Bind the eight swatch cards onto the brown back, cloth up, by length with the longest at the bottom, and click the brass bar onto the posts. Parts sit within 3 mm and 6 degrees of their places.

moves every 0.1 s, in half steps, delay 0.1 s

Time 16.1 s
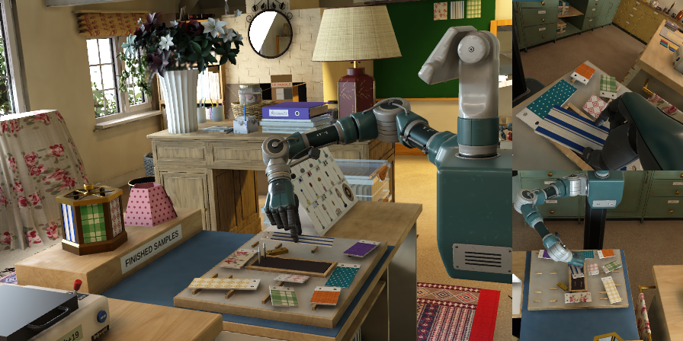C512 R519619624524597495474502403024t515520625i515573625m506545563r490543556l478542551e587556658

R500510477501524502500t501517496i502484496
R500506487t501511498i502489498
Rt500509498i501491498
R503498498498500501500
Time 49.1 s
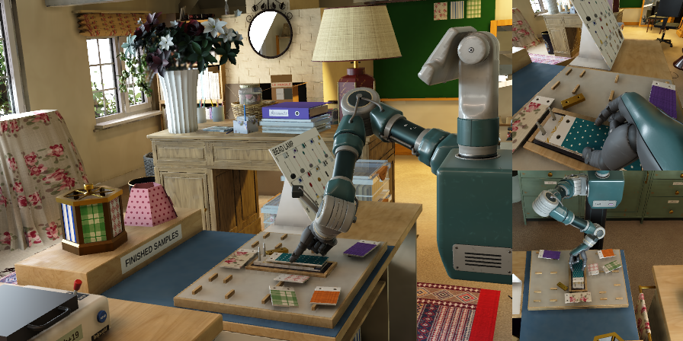C512 R519630621443578525540499592024t516520624i515573625m506545563r490542557l478542551e565547642

R492454503t500505499i501495499
R489474506
R491488502m500500501
hold
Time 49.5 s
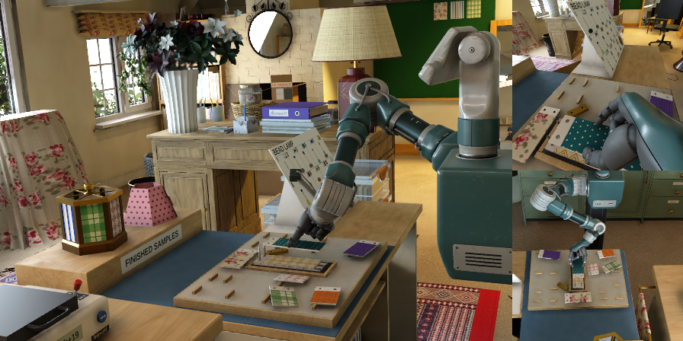C512 R518621622443578526540499592024t516520624i515573625m506545562r490543556l478542551e569542643

R500498497
hold
R500500500
R488502504500502497500
R475504510499502496500
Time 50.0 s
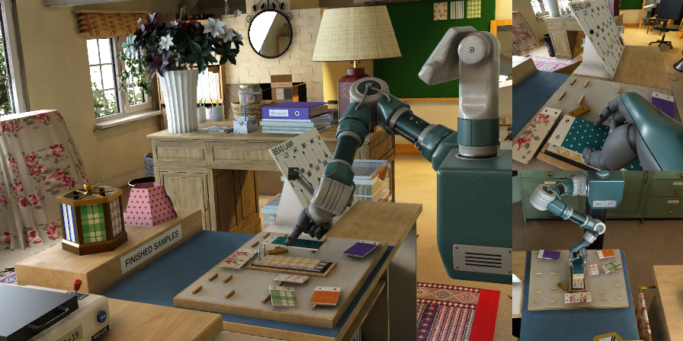C512 R517621622443578526540499592024t516520624i515573625m506545563r490543556l478542551e570542643

R473506511498502494500
R477508510499502496500
R488512504
R497516500
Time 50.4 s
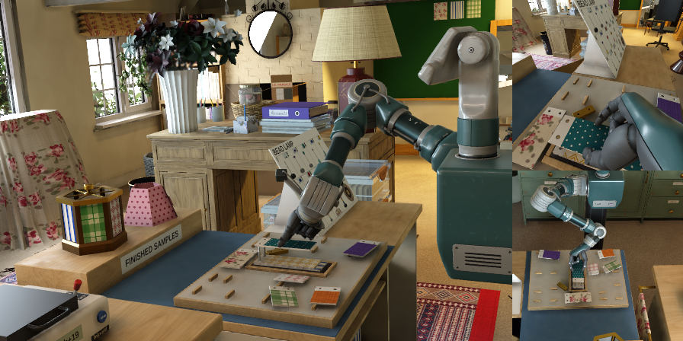C512 R512622625446580526542499591024t516520624i515573625m506545563r490543556l478542551e568543642

hold
hold
hold
R500502497
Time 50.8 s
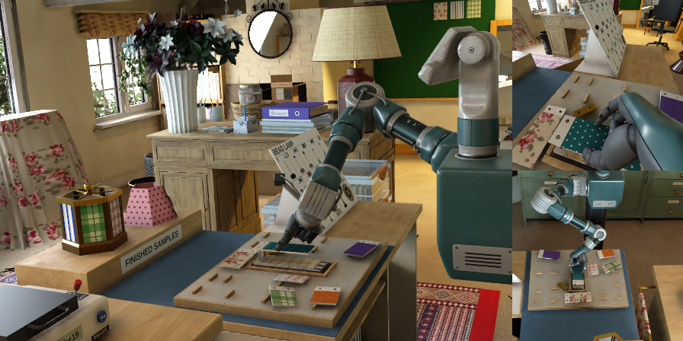C512 R511624625446580526542498591024t516520624i515573625m506545563r490543556l478542551e567544642

R500506497
R500508497
R500508497
R500510497
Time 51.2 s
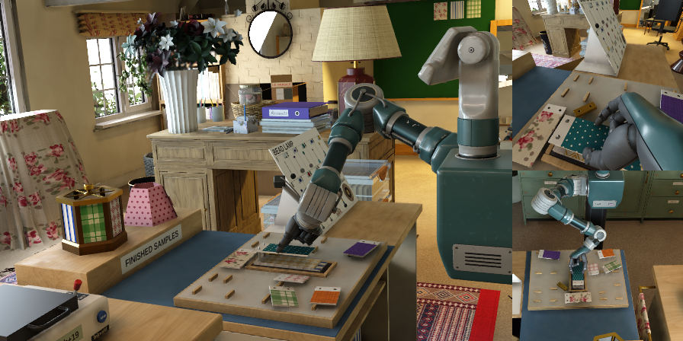C512 R511626625446580526542498591024t516520624i515573625m506545563r490543556l478542551e567545642

R502510499
R502510499
R500510497
R500510497e495500497
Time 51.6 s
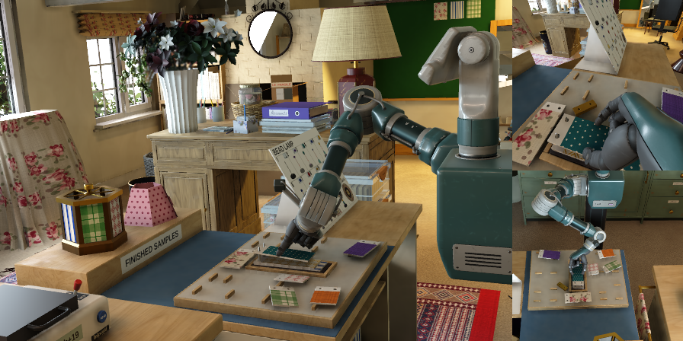C512 R511628625446580526542498591024t516520624i515573625m506545563r490543556l478542551e566546642

R500508497
R500508497500500500500
R502510499
R502510499
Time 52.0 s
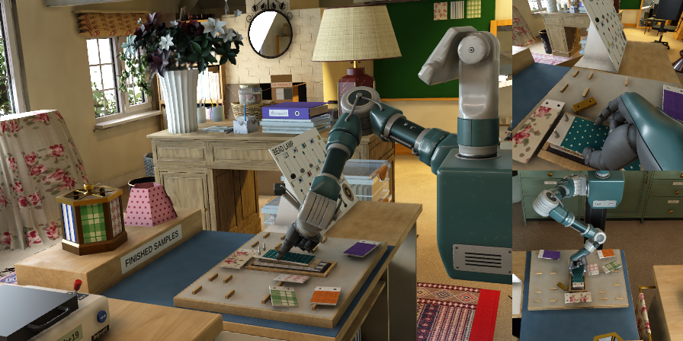C512 R511631625446580526542498591024t516520624i515573625m506545563r490543556l478542551e564547641

R502508496
R502506496
hold
R502498499
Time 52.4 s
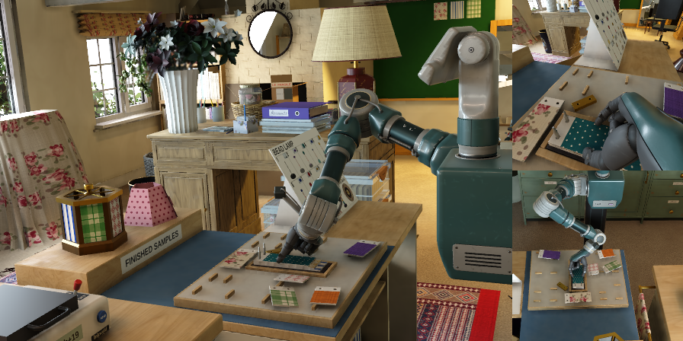C512 R511632625446580526542498591024t516520624i515573625m506545563r490543556l478542551e564548641

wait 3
Rt500505499i500496499m500500501r500500501l501499501
Rt500501500i499500500m500499505r500500503
R500498497t500496500i500505500m500499509r500497505l501498506
Rt500494500i500506500m500500507r500498505l500498505
Ri500506500m500500506r500499503
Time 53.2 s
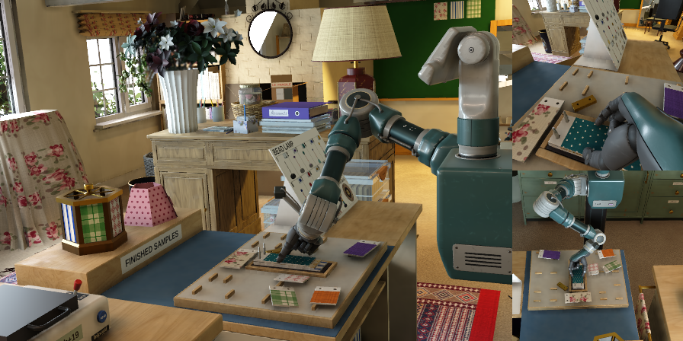C512 R511632625446580526542498591024t516519624i515574625m506544568r490542559l479541553e564548641

Rr500500502l500500502
Rr500500502l500500502
Rr500500502
Rr500500502l500500502
R502498499r500500502
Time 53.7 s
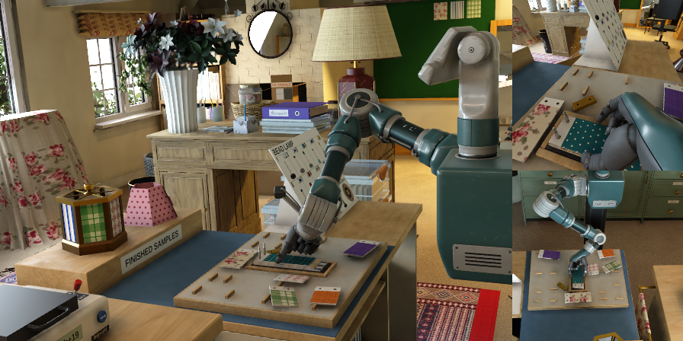C512 R511632625446580526542498591033t515514624i515580625m506544574r490540564l478539559e564548641

R502496499r500500502l501500501
hold
R500496497
hold
hold
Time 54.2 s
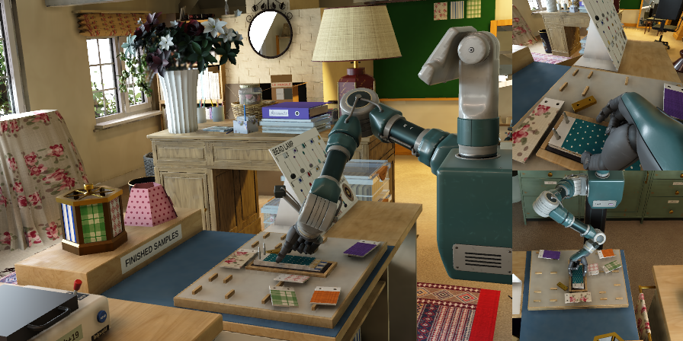C512 R511632625446580526542498591033t515514624i515580625m506544574r490540566l479539560e564548641

hold
R500484497t500502500i500498500
R500468497t500508500i501493500m500500499r500500499l500500499
R502446499499498498500t500503500i501498500m499500500r500499500l500499500
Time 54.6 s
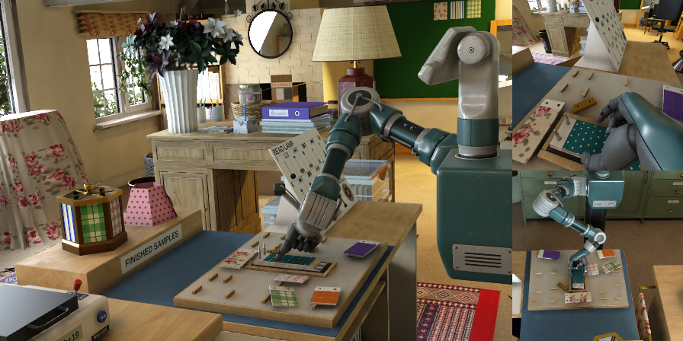C512 R511629625446580526542498591032t515514624i515579625m506544574r490540566l479539560e564547641

R498432501499490496500t500509499i501492499m500500498r500500499l500500499
R488432507497466487500t499497500i499502500m500500501r500500501l500500501
R476444511493442478500e586488547
R471466518495428474500e589510554
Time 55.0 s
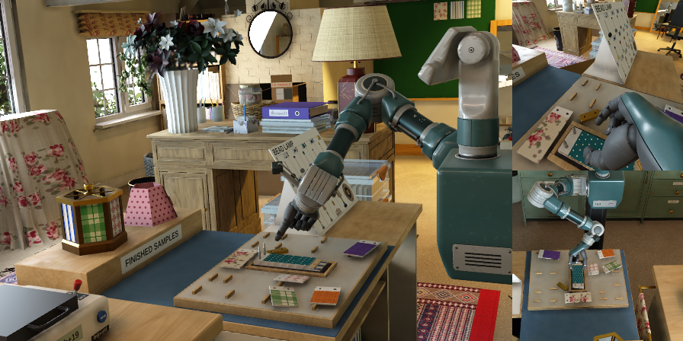C512 R509616626449585515525498597025t515519624i515574625m506544574r490540566l479539560e573539644

R468486520499422470500e575534553
R464494516505422471500e557532539
R464498516508422471500l500500499
R464498513513422472500
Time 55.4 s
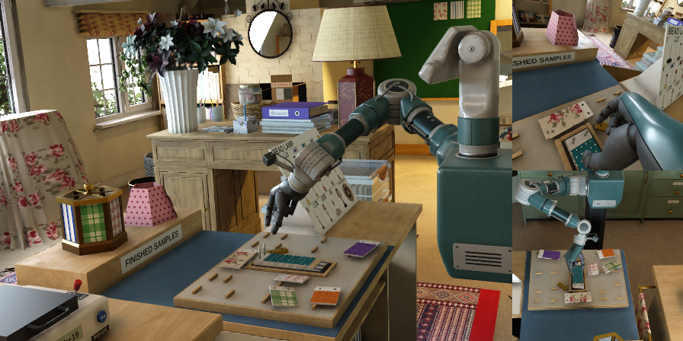C512 R503614629467594491470499595030t515516624i515577625m506544575r490540566l479539560e589544655

R466498512517420474500
R465500510520420477500e505520509
R462506513522424480500e493526508
R452528517522436485500e472524500
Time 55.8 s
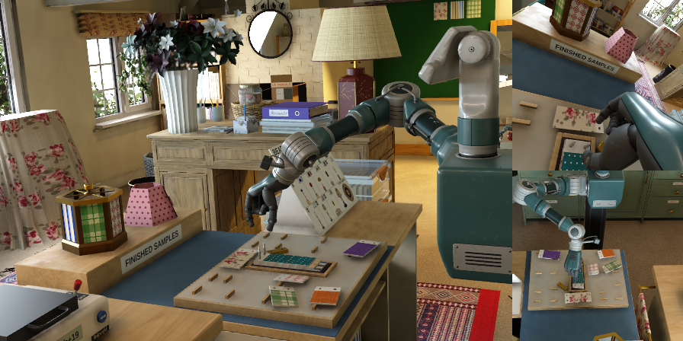C512 R496614632492599491422500563030t515516624i515577625m506544575r490540566l478539559e592546657

R445548521518450491500
R449558520511470494500
R460556517
R473542511
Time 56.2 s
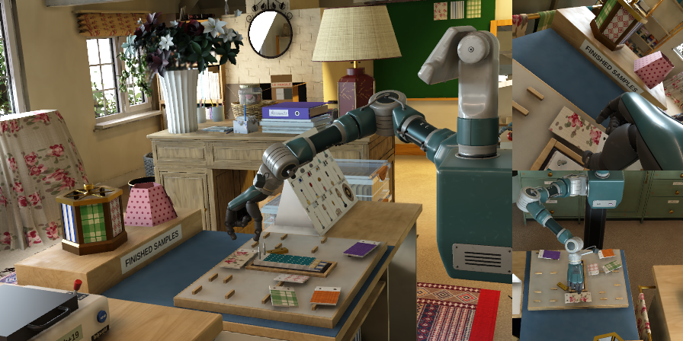C512 R485624637501600500407501536030t515516624i515577625m506544575r490540566l478539559e584551656

R483526508
R491512502
hold
hold
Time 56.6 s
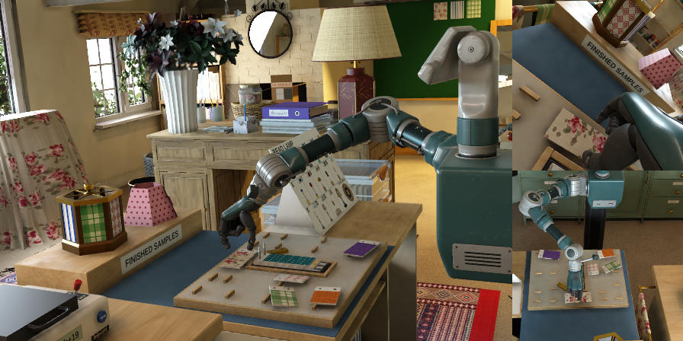C512 R482629639500600500407500536030t515516624i515577625m506544575r490540566l478539559e580555655

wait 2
R504508499
R506516498
R506520498
R505518496
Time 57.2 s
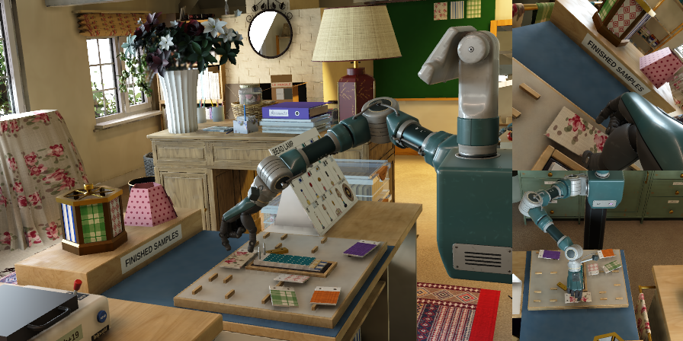C512 R482631639500600500407500536030t515516624i515577625m506544575r490540566l478539559e580555655

R502516496
R500512497
R500506497
hold
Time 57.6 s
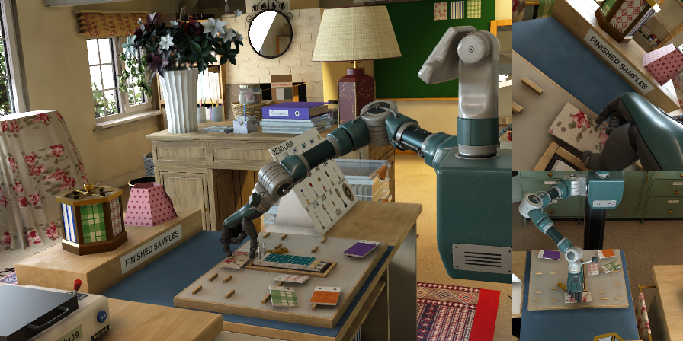C512 R483635639500600500407500537030t515516624i515577625m506544575r490540566l478539559e579557655

hold
R500502497
hold
Ri501501500
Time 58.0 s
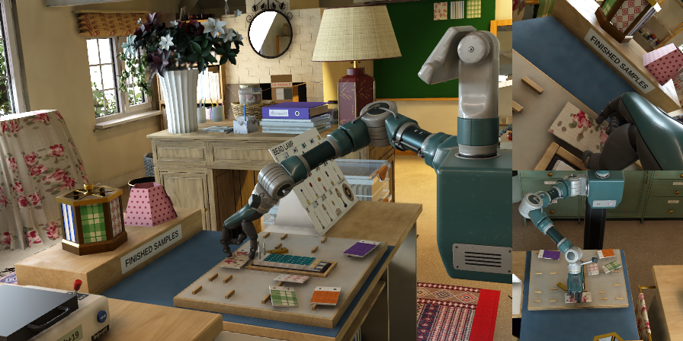C512 R482635639500600500407500537030t514515624i515577625m506544575r490540566l478539559e579557655

Ri501501501
Rt501501501
hold
R503502498t501500500i500497500
Ri499494500
hold
Ri500494500
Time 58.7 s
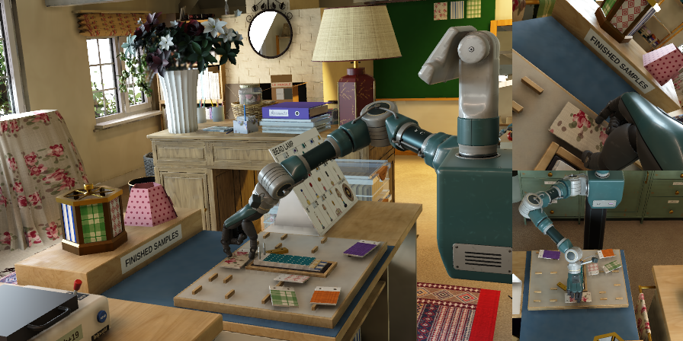C512 R483635639500600501407500536030t515515624i515576626m506544575r490540566l478539559e579557655

Ri501492499
Ri501492499
hold
Rt500501500i500495500
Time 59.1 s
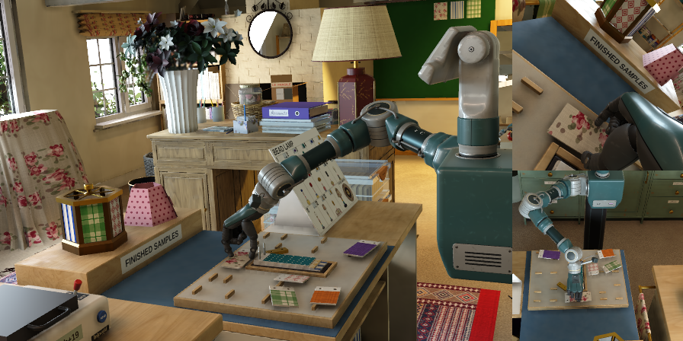C512 R482635639500600501407500536028t515514624i515571625m506544575r490540566l478539559e579557655

Rt500505500m500500499
Rt500511499i501490498m500500497r500500497l501500498
Rt501518497i502484495
Rt501516497i502483495m500500497r500500497l501500497
Rm500500497r500500497
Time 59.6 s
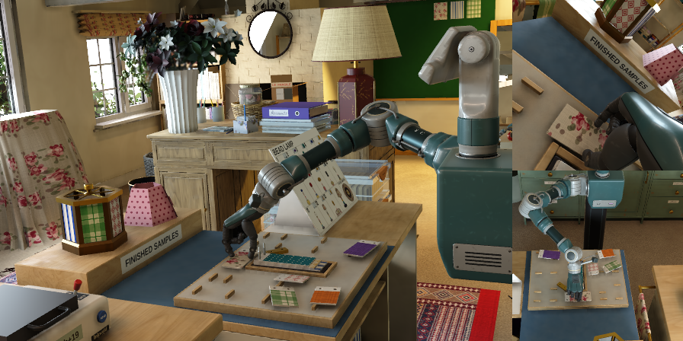C512 R483635639500600500407500537025t515517624i515570625m506544572r490540564l479539558e579557655

Rm500500497r500500497l501500498
Rm500500497r500500497l500500498
Rm500500497r500500497l500500498
hold
Rm500500497r500501497l500501498
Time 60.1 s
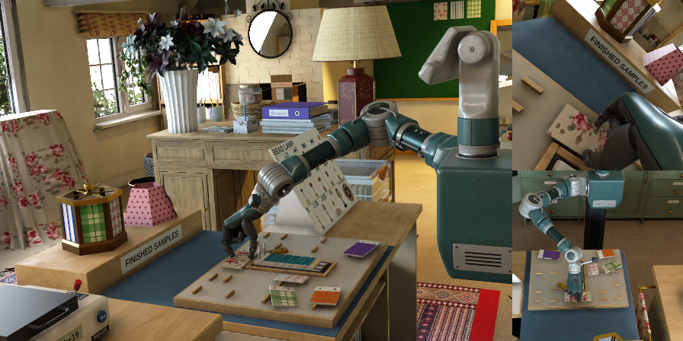C512 R483635639500600500407500536025t515517624i515570625m506544567r490540560l479539554e579557655

hold
Rm500500497l500501498
Rm500501498r499501499
R502502499
R502488499
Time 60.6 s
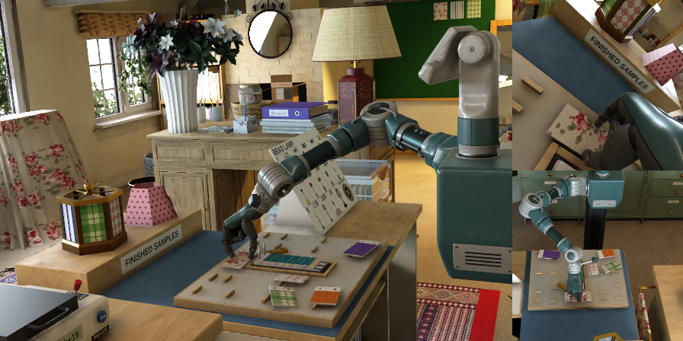C512 R483635639500600500407500536025t515517624i515570625m506544563r490541557l479540552e579557655

R502468499503502500500r500501499l500501499
R502438496501510502500e505468493
R507422492500522500500e504458489
R513436490500550500500e489458480
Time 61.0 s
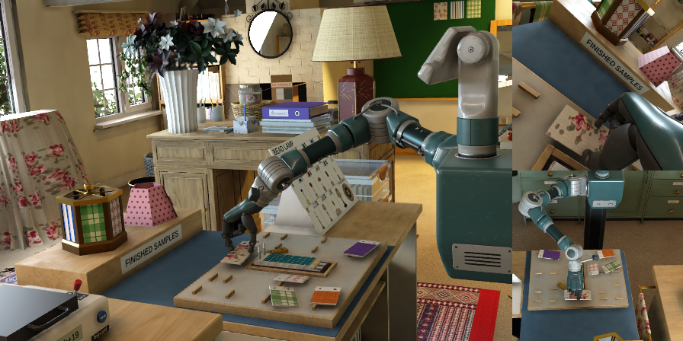C512 R483629639500600501408500539025t515517624i515570625m506545563r490542556l478541551e580554655

R517462489500576500500e469466471
R518482488502588499500e448474460
R520494487500592497500e442482456
R520500487500592500500e440492456
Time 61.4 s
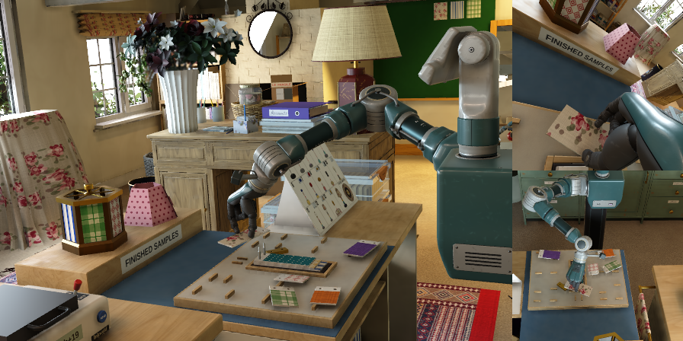C512 R486619637500600500437500578025t515517624i515570625m506545563r490542556l478541551e575546649

R521502488500592500500e440502456
R521500488500592500500e442508456
R520500487499592498500e446514458
R522500485499592498500
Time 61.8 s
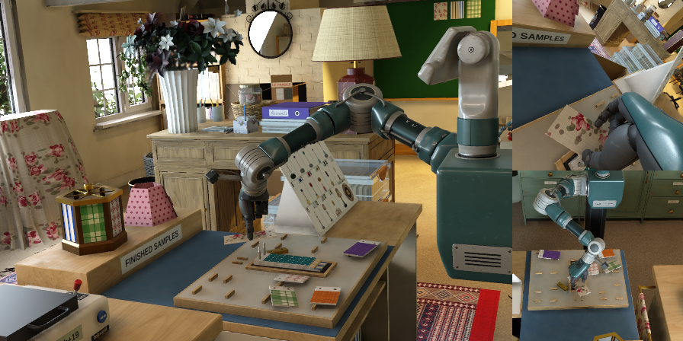C512 R490619635500600500499500600025t515517624i515570625m506545563r490542556l478541551e564545640

R522500485499592498500
R521502488502592499500
R521502488502592499500
R522500485500592500500
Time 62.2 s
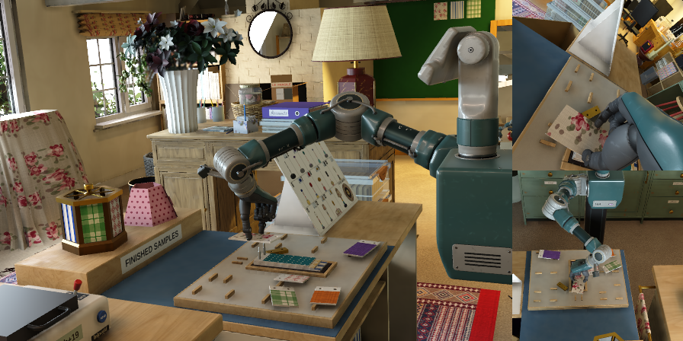C512 R495619633500600499562500578025t515517624i515570625m506545563r490542556l478541551e555549633

R523498487498590501500
R521500488498590501500
R521500488500592500500e503520510
R521500488500592500500e512512518
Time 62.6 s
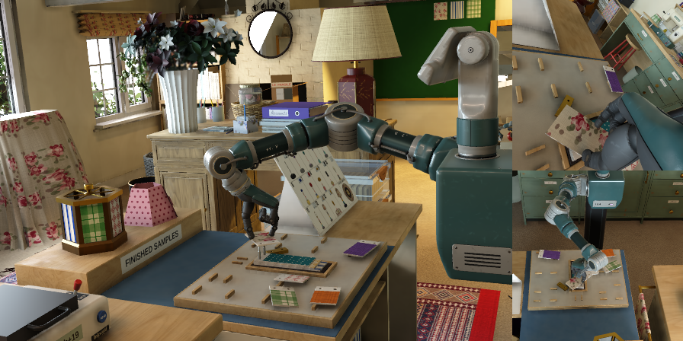C512 R499619630499600499598501522025t515517624i515570625m506545563r490542556l478541551e553555633

R523498487500590500500
R523500487500590500500
R523500487500592500500
R520498487498592501500
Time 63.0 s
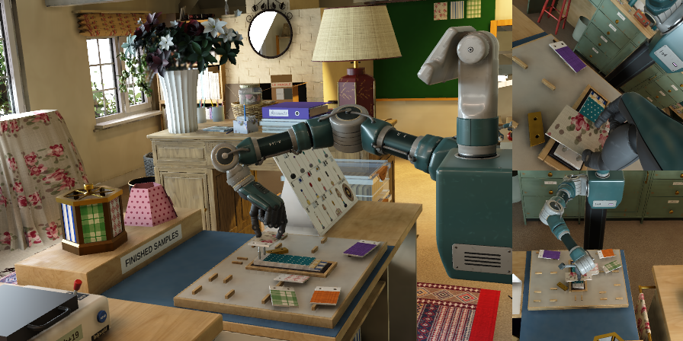C512 R503619628500600500590500456025t515517624i515570625m506545563r490542556l478541551e558557639

R520496487498592501500
R523498487500590500500e578488550
R523500487501590502500e586482547
R520498487501590502500e592484542
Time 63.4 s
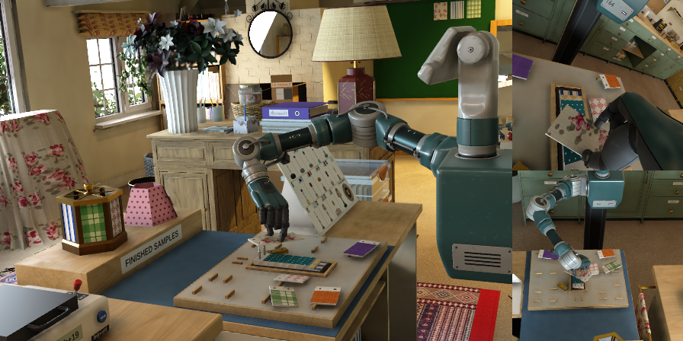C512 R508619626500600500543500410025t515517624i515570625m506545563r490542556l478541551e572556650

R521498488500588503500e594488538
R521502488500578503500e585492530
R520504487498564501500e571506525
R516508488500544500500e549512517
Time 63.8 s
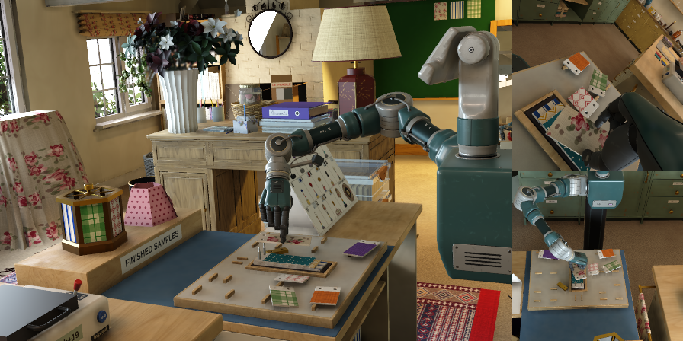C512 R512619624500600501481501402025t515517624i515570625m506545563r490542556l478541551e591552659

R513508490500526500500
R508506494500512500500
R505502496
hold
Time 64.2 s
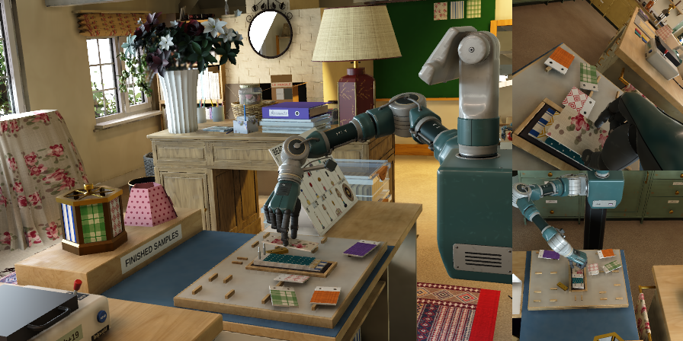C512 R515621622500600501459501409025t515517624i515570625m506545563r490542556l478541551e598554661

hold
R487500503496498498500
R475500510492496493500
R469504512493494491500
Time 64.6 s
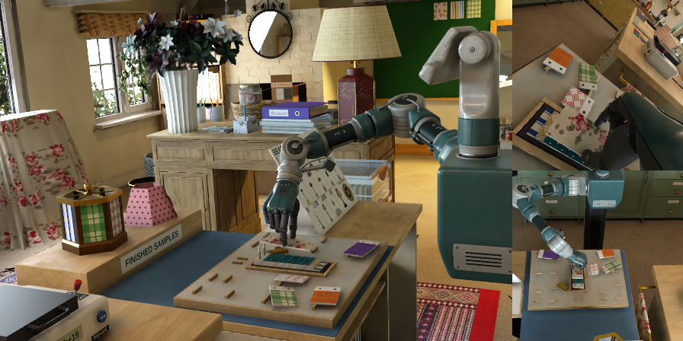C512 R513621623501600499459499409025t515517624i515570625m506545563r490542556l478541551e597554661

R473508508494494492500
R485512504
R497514500
R503508498
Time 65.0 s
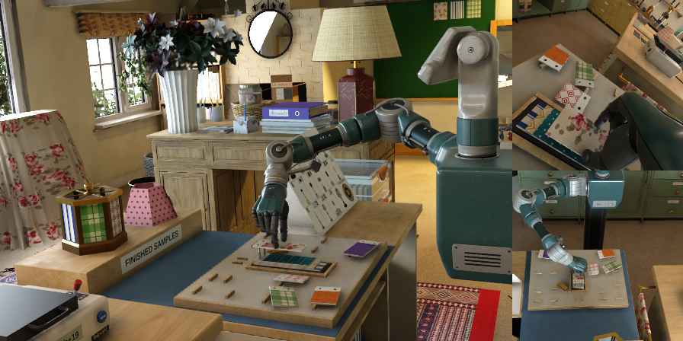C512 R508623625506600495462498407025t515517624i515570625m506545563r490542556l478541551e589556659

hold
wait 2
R500502497
R500506497
R500510497
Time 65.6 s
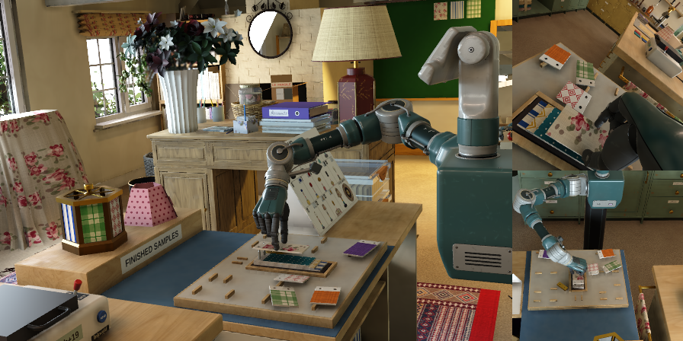C512 R509624625506600495462498407025t515517624i515570625m506545563r490542556l478541551e589557659

R502510499
R502510499
R500510497
R500510497
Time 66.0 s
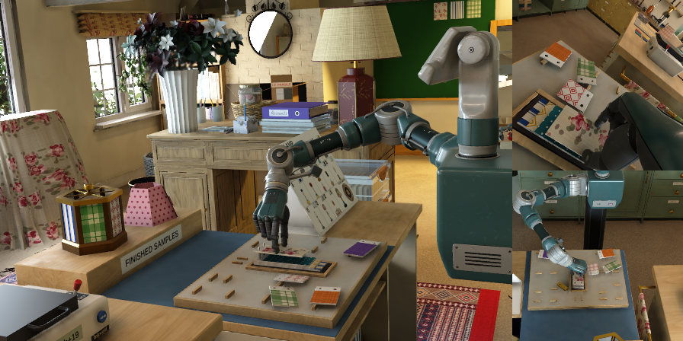C512 R509627625506600495462498407025t515517624i515570625m506545563r490542556l478541551e589558660

R500510497
R502510499
R502510499
R502510499
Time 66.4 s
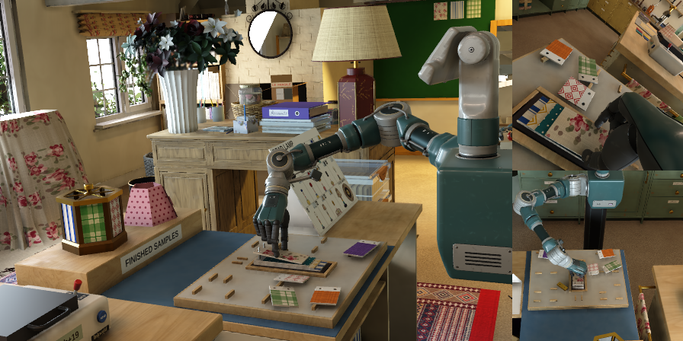C512 R508629625506600495462498407025t515517624i515570625m506545563r490542556l478541551e588559660

R500510497
R500508497
R500502497
hold
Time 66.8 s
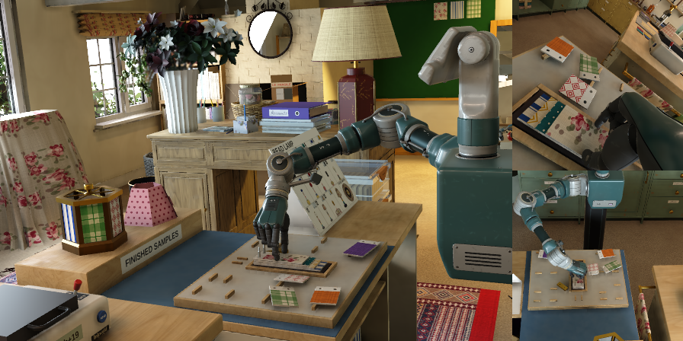C512 R508631625506600495462498407025t515517624i515570625m506545563r490542556l478541551e588560660

hold
R502498496506500498500
R501500494510500497500
R499500493513500494500
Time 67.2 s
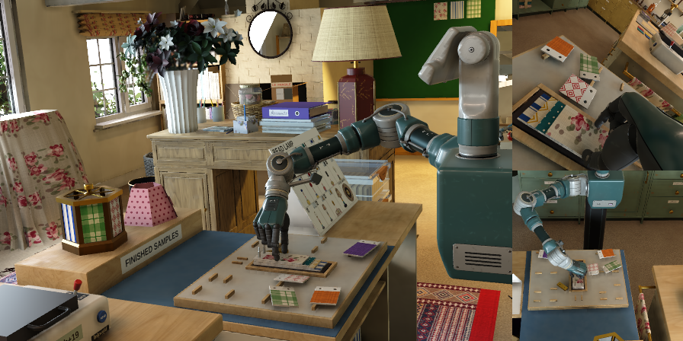C512 R509631625507600497462499407025t515517624i515570625m506545563r490542556l478541551e588559659

R501500494513500494500
R499502496513500494500
R500504497512500496500
R500504497508500497500
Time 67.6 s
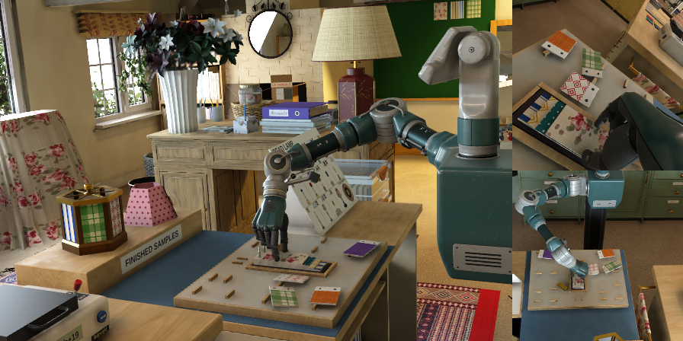C512 R508631624510599506462509408025t515517624i515569625m506545563r490542556l478541551e585556657

hold
hold
R503504500
R502502499
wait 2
R500498497500500500500
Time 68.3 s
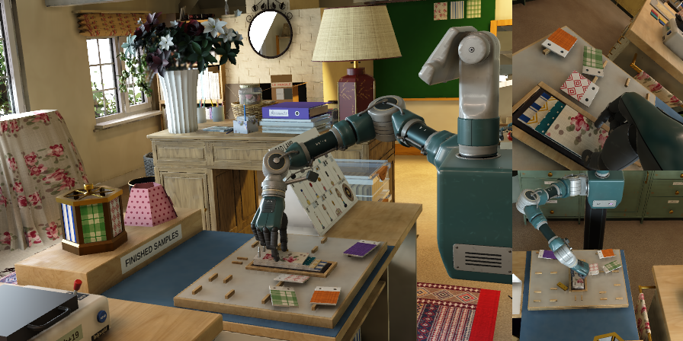C512 R508630624511599509463512408026t516516624i515569625m506545563r490542556l478541551e584555657

hold
hold
hold
Ri503485496r500501500
R503500498t500513498i502489497m500500501r500500501l500500501
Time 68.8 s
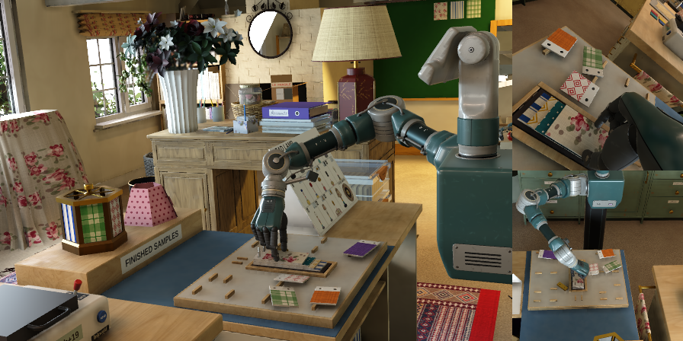C512 R508630624512599509463512408026t516516624i515569625m506545563r490542556l478541551e584555657

R504502499502500499500t500504500i501501500m500499506r500499502l501498505
Rt500497500i500511500m500499509r500498505
Rt500494500i500513500m500501507r500498508l501498507
Rt499493500i499514500m500500506r500499507
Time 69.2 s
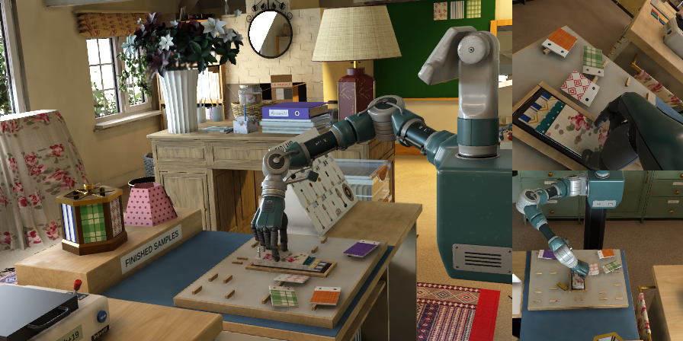C512 R508630624512599509463513408025t516517624i516571625m506544568r490541559l479540555e584554657

Rt500496500i500506500
Rt500499500i500501500
Rr500500501
Ri500499500
R500496497
R500492497i500499500
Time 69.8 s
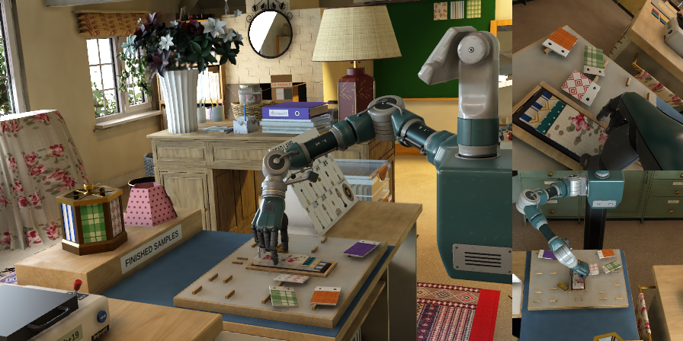C512 R508631624512599509463513408037t515511624i515583625m506544574r490540566l479539559e584555657

R500490497
R502490499
R502488499
hold
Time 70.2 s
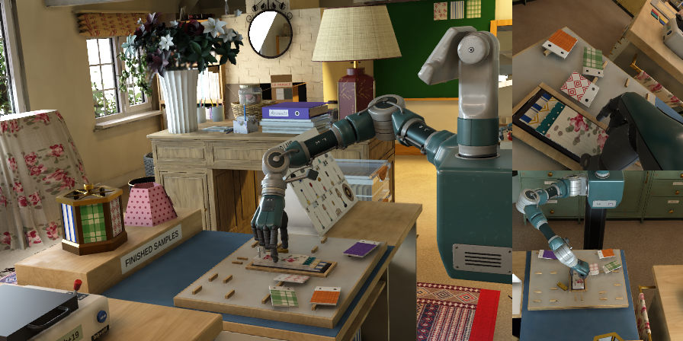C512 R508629624512599509463513408037t515511624i515582625m506544574r490540566l479539559e584554657

R500496497
hold
hold
R506484498500496500500t500501500i500498500
R514472502499490498500t500505500i500495500
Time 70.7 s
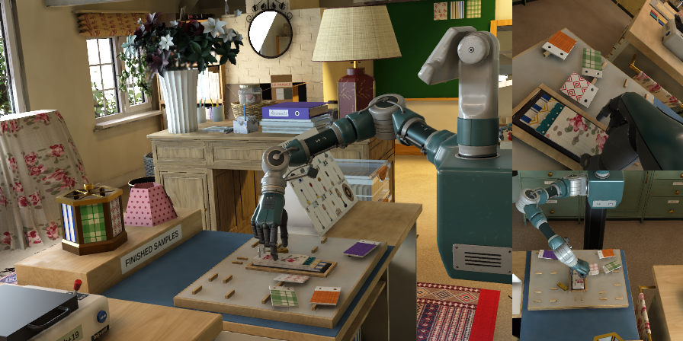C512 R508628624512599509463513408037t515511624i515582625m506544574r490540566l479539559e584554656

R539472510495472494500
R566484519492450486500t500502500
R590494526491432479500t500507499i500492499m500500498r500500498l500500499
R602498529493420475500t500501500i500499500m499500500r499500500l500500501
